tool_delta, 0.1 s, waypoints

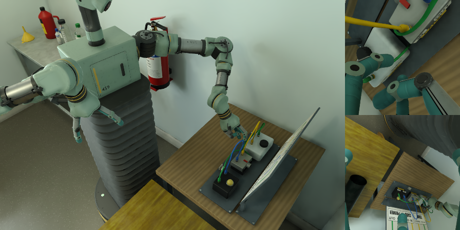R -280 613 627, 8 96 26, 61 -25 75, 142, tips 0 -82 147, 71 41 147, -71 41 147. L 278 983 848, 47 85 -23, -82 32 -47, 34, tips 0 -29 102, 20 -11 147, -20 -11 147. Base. Camera 1890, -3 69 72, 100 4 0

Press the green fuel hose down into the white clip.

R500500500501500501500 L499500499501500501501t500500500i500500500m500500499 B500500500
